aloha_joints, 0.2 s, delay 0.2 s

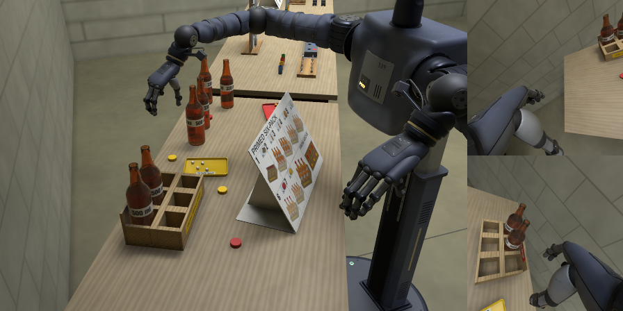R joints 89 57 -87 85 84 -55 9, 644 -314 298, 1 0 -100, 94 35 0, 78, tips 15 1 125, 23 93 126, 6 94 126, -10 40 65, -22 39 59. L joints 0 74 36 126 78 -96 26, 403 412 400, 0 0 -100, -100 0 0, 96, tips 15 12 123, 21 -106 124, 4 -106 125, -13 -107 122, -28 -104 102. Torso joints 801. Base. Camera 848 918 903, -27 -79 -54, -94 34 -2
[-0.003, 1.291, 0.629, 2.203, 1.370, -1.670, 0.455, 1.00, 0.015, 0.012, 0.123, 0.021, -0.106, 0.124, 0.004, -0.106, 0.125, -0.013, -0.107, 0.122, -0.028, -0.104, 0.102, 1.561, 0.994, -1.522, 1.476, 1.466, -0.967, 0.152, 0.81, 0.015, 0.001, 0.125, 0.023, 0.093, 0.126, 0.006, 0.094, 0.126, -0.010, 0.040, 0.065, -0.022, 0.039, 0.059, 0.801, 0.000, 0.000, 0.000]

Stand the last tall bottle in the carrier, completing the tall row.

[-0.003, 1.290, 0.630, 2.203, 1.368, -1.671, 0.454, 1.00, 0.015, 0.012, 0.123, 0.021, -0.106, 0.124, 0.004, -0.106, 0.125, -0.013, -0.107, 0.122, -0.028, -0.104, 0.102, 1.548, 1.279, -1.511, 1.612, 1.511, -0.970, 0.093, 0.81, 0.015, 0.001, 0.125, 0.023, 0.094, 0.126, 0.007, 0.094, 0.126, -0.010, 0.040, 0.065, -0.022, 0.040, 0.059, 0.801, 0.000, 0.000, 0.000]
